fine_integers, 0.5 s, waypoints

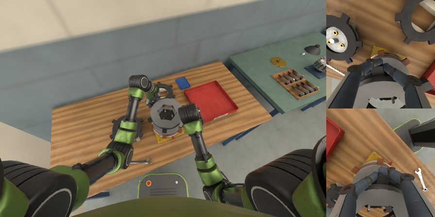R 429 -134 1005, -2 6 -100, -91 40 5, 9, tips 0 -13 144, 12 4 145, -12 22 146. L 579 46 1004, -5 1 -100, 55 -83 -4, 8, tips 0 13 144, 12 -4 145, -12 -22 147. Base. Camera 103 -3 1718, 52 -2 -85, -3 -100 0
42932,-13368,100500,-17077,26208,995,868,0,-1275,14379,1152,389,14485,-1151,2218,14644,57932,4650,100426,-29816,-8965,753,843,0,1266,14387,1151,-350,14533,-1151,-2223,14681,0,0,0

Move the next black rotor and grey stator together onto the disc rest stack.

44912,-3989,103391,-20724,23536,922,0,0,1038,13169,1152,-730,13965,-1151,-133,13712,54034,17345,103272,-28286,-13097,906,0,0,-1048,13183,1151,851,13933,-1152,375,13582,7,2,2
